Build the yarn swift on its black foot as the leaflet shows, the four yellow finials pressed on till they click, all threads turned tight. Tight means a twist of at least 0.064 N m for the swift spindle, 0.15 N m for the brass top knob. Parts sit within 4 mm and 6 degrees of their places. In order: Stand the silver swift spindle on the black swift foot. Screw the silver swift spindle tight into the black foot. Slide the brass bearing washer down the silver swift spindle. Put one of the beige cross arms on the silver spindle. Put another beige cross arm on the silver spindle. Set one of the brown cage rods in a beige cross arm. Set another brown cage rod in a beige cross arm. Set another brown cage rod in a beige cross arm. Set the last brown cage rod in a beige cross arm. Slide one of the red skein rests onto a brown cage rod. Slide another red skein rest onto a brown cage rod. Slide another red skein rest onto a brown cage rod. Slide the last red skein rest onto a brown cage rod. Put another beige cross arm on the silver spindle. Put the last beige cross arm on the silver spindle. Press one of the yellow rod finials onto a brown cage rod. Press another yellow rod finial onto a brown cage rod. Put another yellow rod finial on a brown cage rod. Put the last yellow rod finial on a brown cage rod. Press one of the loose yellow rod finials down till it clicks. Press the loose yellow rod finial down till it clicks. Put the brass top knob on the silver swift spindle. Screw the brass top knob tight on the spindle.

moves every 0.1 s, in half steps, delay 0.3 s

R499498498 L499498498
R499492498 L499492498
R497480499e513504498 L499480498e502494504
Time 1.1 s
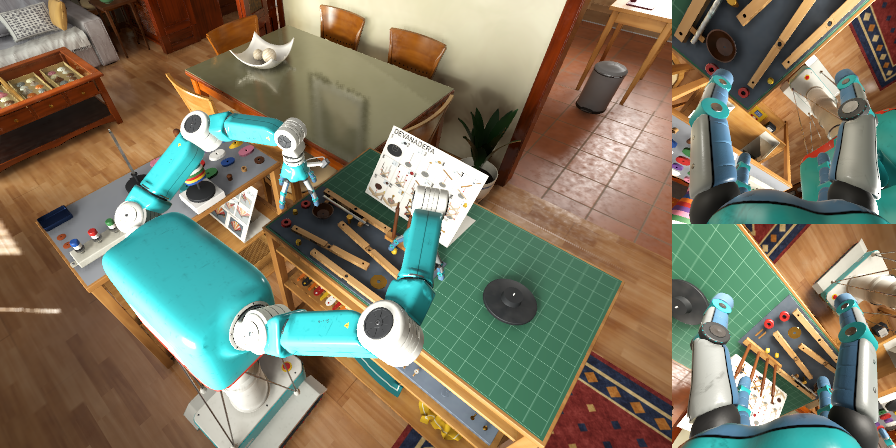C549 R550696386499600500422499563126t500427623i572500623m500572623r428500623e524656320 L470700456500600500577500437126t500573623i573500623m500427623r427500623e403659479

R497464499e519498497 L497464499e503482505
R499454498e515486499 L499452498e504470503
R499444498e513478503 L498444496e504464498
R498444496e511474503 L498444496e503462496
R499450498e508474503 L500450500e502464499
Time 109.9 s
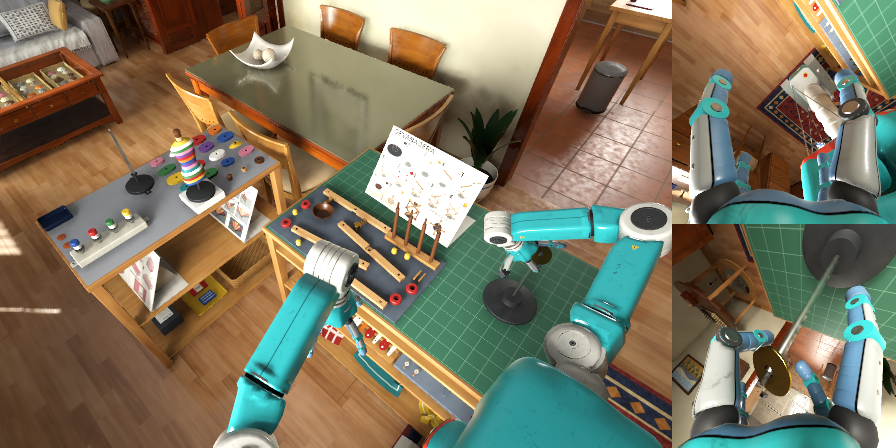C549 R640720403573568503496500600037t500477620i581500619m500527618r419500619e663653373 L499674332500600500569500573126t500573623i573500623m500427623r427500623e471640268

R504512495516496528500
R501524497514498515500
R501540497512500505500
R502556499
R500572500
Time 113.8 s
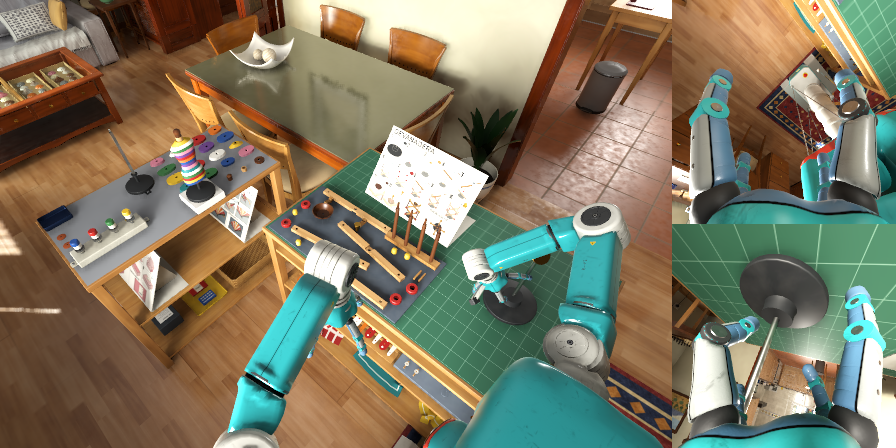C549 R624750401559579517496482598071t500457623i581500619m500541623r416500617e650665385 L499674332500600500569500573126t500573623i573500623m500427623r427500623e471640268

hold
hold
R502502499
R500498500t500498500i488500504m500503500r515500506
R491484505505494506500i480500504r523500506
R478466509511488512500i482500503m500503500
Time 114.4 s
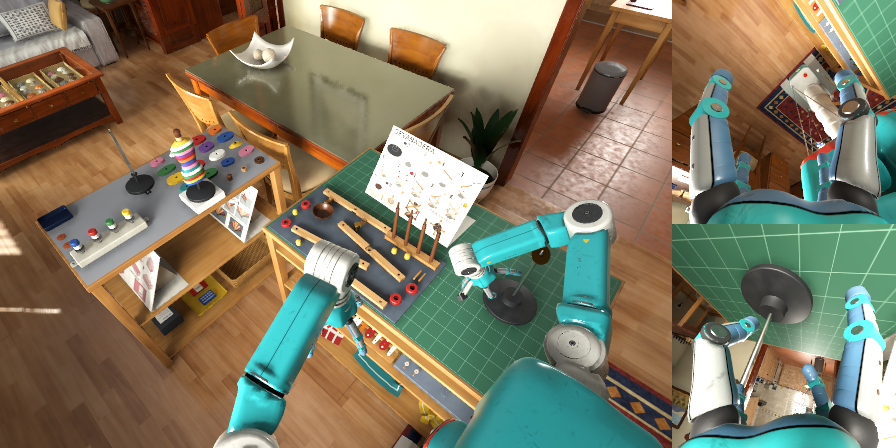C549 R616745401559579517496482598071t500457623i581500619m500541623r416500617e645665387 L499674332500600500569500573126t500573623i573500623m500427623r427500623e471640268

R466448513515484520500i487500501r514500501
R459434517517480525500i488500500r512500500
R453424518521476527500i488500500r512500500
R449422519523476527500t500497500i489500500r512500500
R454430519520478526500i495500500r505500500
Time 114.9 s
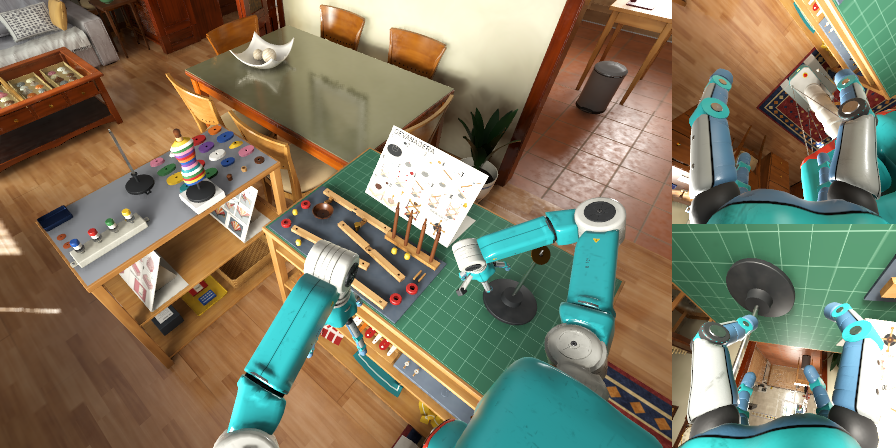C549 R609736404548583529489473596076t500455623i560500623m500544623r441500623e648661385 L499674332500600500569500573126t500573623i573500623m500427623r427500623e471640268

R461440516518480522500t500499500i495500500r505500500
R472454512514486518500t500501500i496500500
R480468508508490512500t500501500m500497500r504500500
R488482504505494506500t500506499i491500499m500491499r510500499
Rt500502500i497500500m500497500r503500500
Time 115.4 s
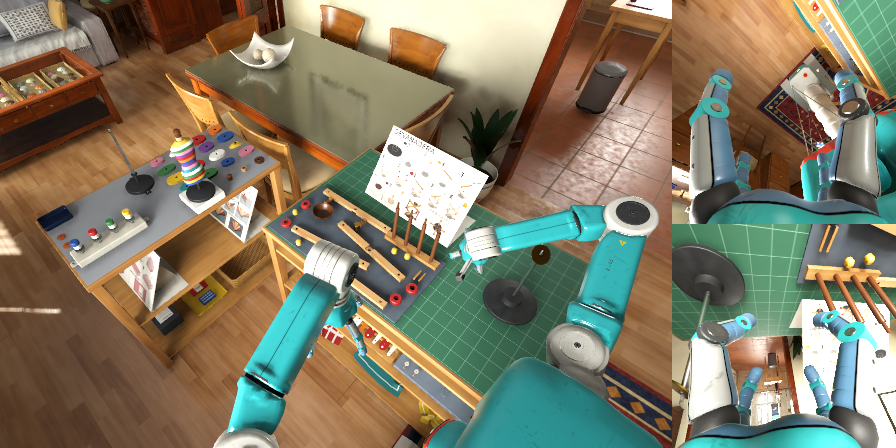C549 R596717409520584551480453586078t500453623i547500623m500544623r453500623e655654379 L499674332500600500569500573126t500573623i573500623m500427623r427500623e471640268

Ri501500500m500503500r499500500
Rr496500500
Rt500499500r497500500
hold
B497500500
B487500500
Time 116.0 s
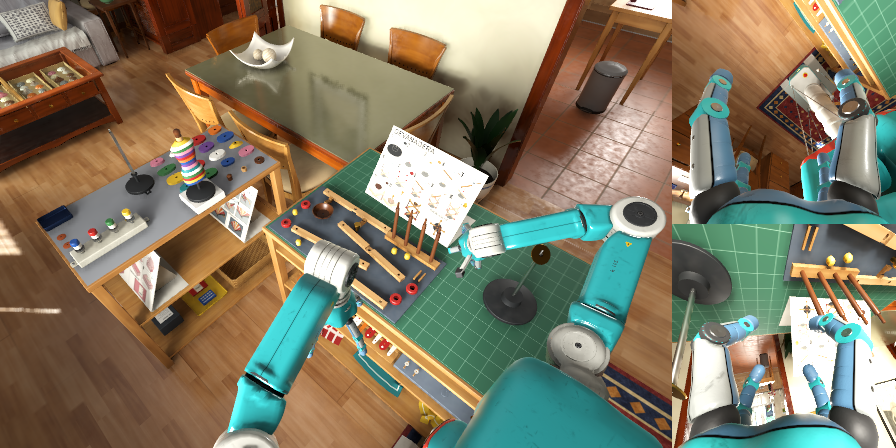C549 R594713410515583554479449583074t500456623i544500623m500543623r456500623e657653377 L499674332500600500569500573126t500573623i573500623m500427623r427500623e471640268

B473500501
R508498494 B461501498
B452501496
B445501497
B441501498
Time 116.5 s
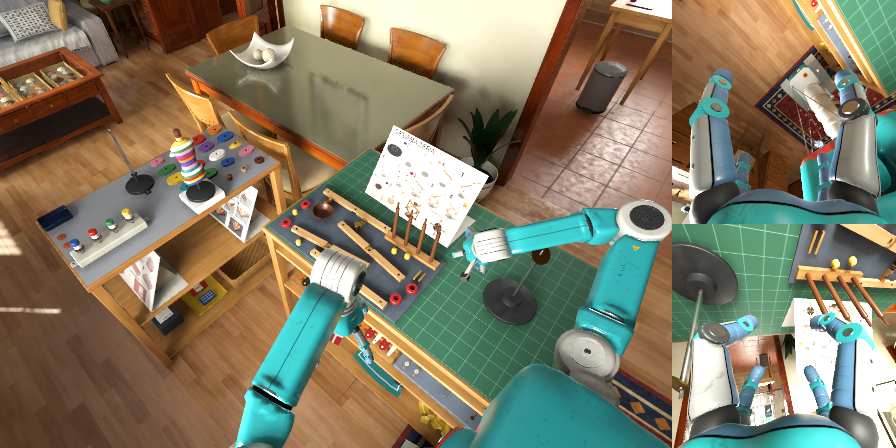C549 R598713405514583554478449583076t500455623i544500623m500544623r456500623e660653374 L504674327500600500568500573126t500573623i573500623m500427623r427500623e475640263

B441501499
B446501500
B454501500
B464501500
B477501500
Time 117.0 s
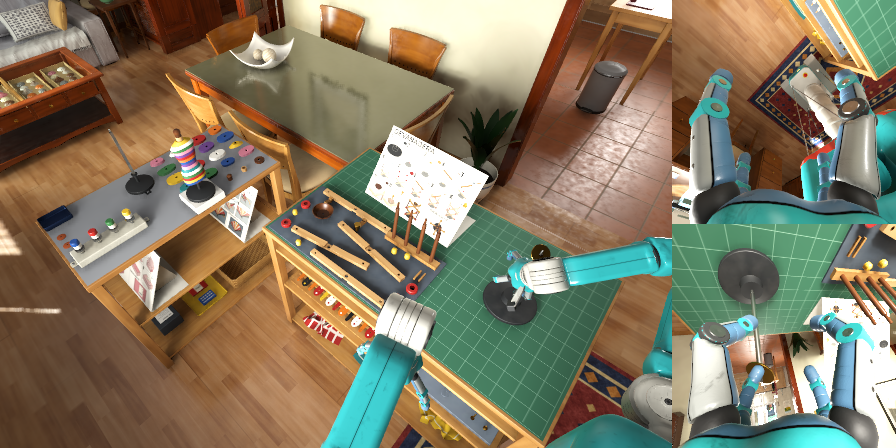C549 R622713384514583554478449583076t500455623i544500623m500544623r456500623e682653354 L527674305500600500568500573126t500573623i573500623m500427623r427500623e497640243

hold
hold
hold
hold
hold
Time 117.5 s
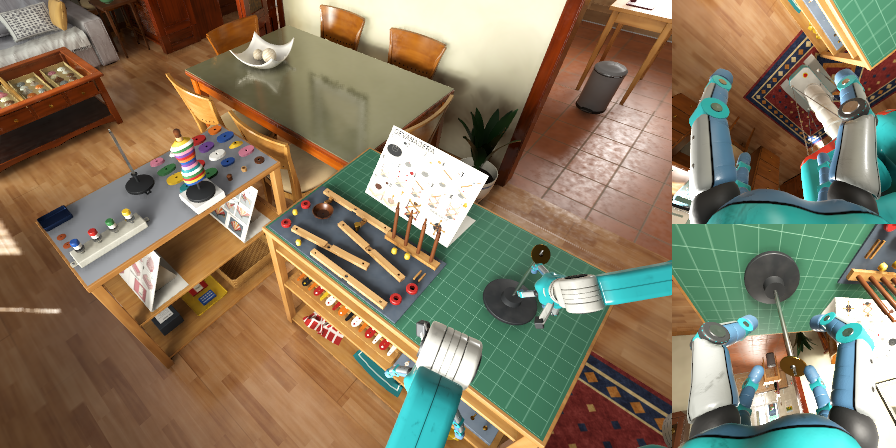C549 R631713375514583554478449583076t500455623i544500623m500544623r456500623e694653343 L537674297500600500568500573126t500573623i573500623m500427623r427500623e509640232

hold
hold
R512494514504494507500 B500500500
R527482531507490514500
R540472542513486520500
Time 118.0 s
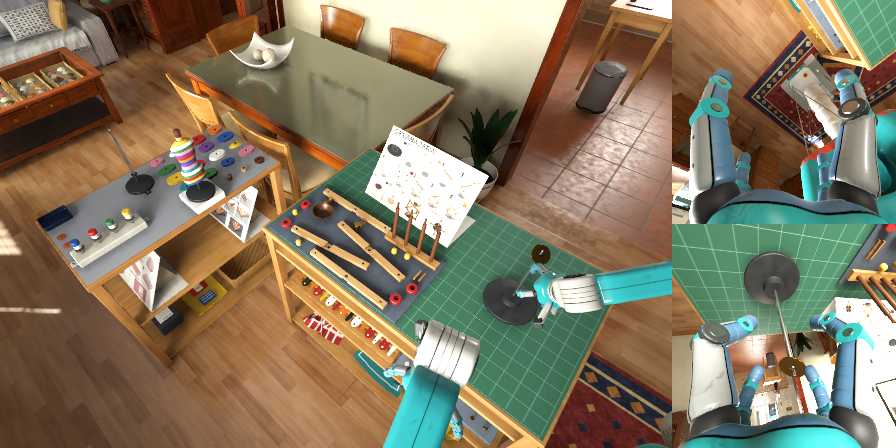C549 R631713375514583554478449583076t500455623i544500623m500544623r456500623e694653343 L537674297500600500568500573126t500573623i573500623m500427623r427500623e509640232

R542468555515482524500
R544468559515480524500
R542470555515480524500
R531490538512486519500
R520512521507492510500
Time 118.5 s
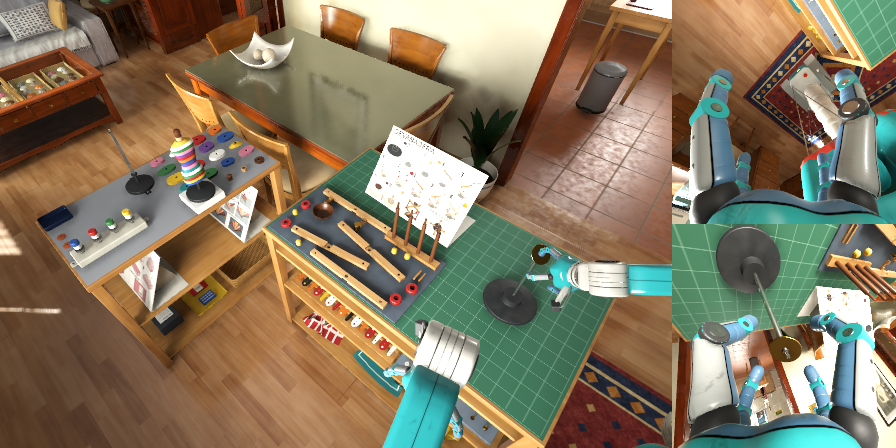C549 R639707387494578562478438576076t500455623i545500623m500544623r455500623e706649330 L537674297500600500568500573126t500573623i573500623m500427623r427500623e509640232

R508514512503496505500
R502506504
hold
hold
hold
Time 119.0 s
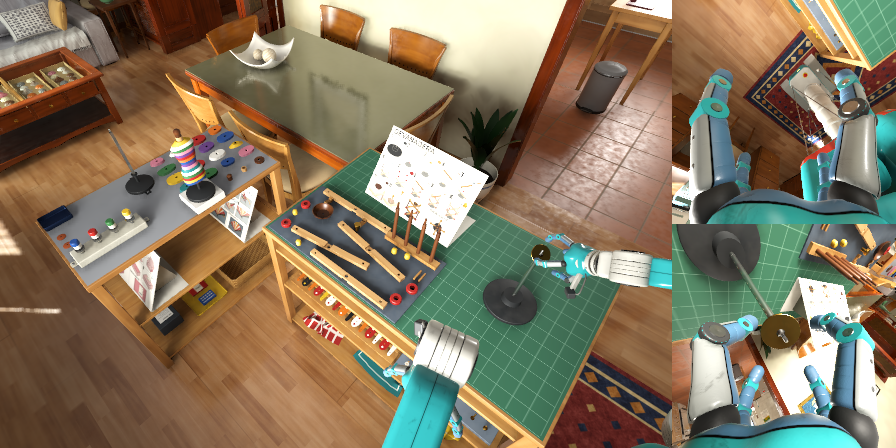C549 R644705395479572566479431569076t500455623i545500623m500544623r455500623e713647320 L537674297500600500568500573126t500573623i573500623m500427623r427500623e509640232

hold
R501508506494500496500t500501500i498500500m500498500r502500500
R500514513489500492500t500505499i492500499m500492499r508500499
R499518516486500491500t500503500i497500500m500497500r503500500
R499516516487502493500t500504500i496500500m500496500r504500500
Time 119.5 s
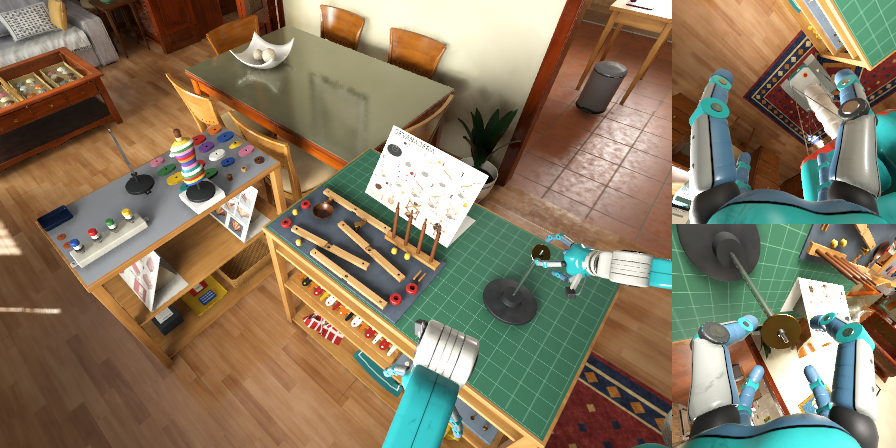C549 R644706395480573565479432570075t500455623i544500623m500544623r456500623e712647321 L537674297500600500568500573126t500573623i573500623m500427623r427500623e509640232

R498518514491502496500t500508499i490500499m500490499r510500499
R497520513t500502500i497500500m500497500r503500500
R499520512t500499500i502500500m500502500r498500500
R498516510m500505501r495500501
R497514508
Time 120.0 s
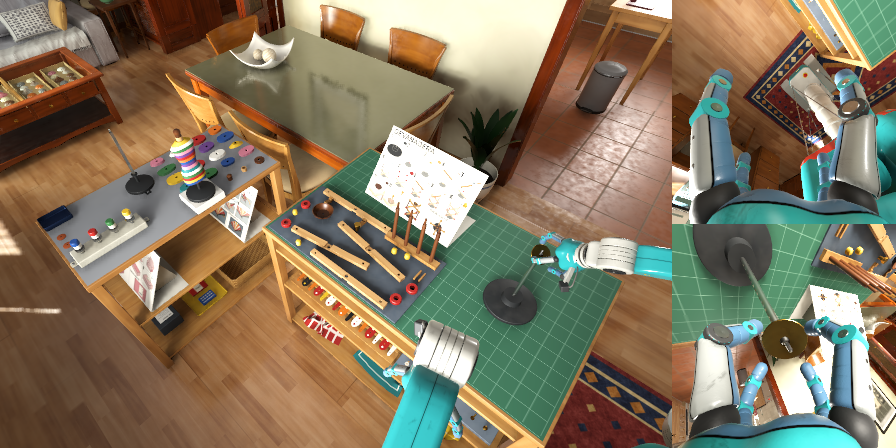C549 R644710399484580558476440576059t500463622i535500623m500535622r465500622e709648327 L537674297500600500568500573126t500573623i573500623m500427623r427500623e509640232

R498510505
R499508503
hold
hold
R502502499
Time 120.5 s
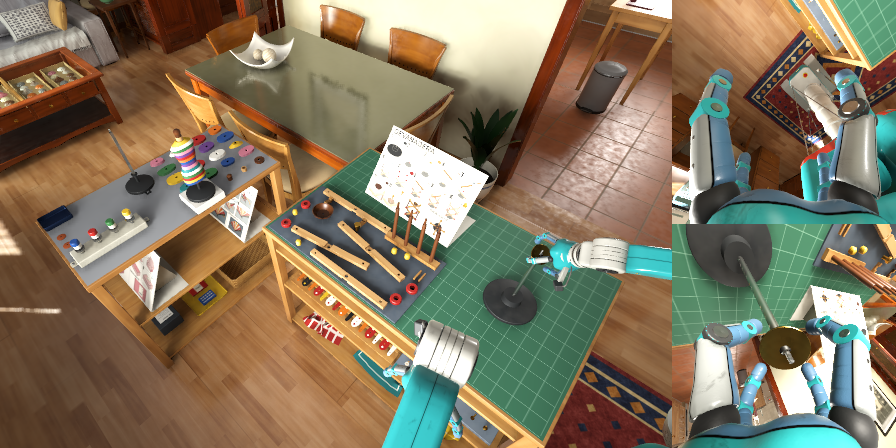C549 R643714402484580558476440576065t500461623i539500623m500539623r461500623e707649330 L537674297500600500568500573126t500573623i573500623m500427623r427500623e509640232

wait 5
R501500497
hold
hold
hold
R500500500t500504501i495500501m500495500r505500500
R499500503
Rt500505500i495500500m500495500r505500500
Rt500506500i494500500m500495500r505500500
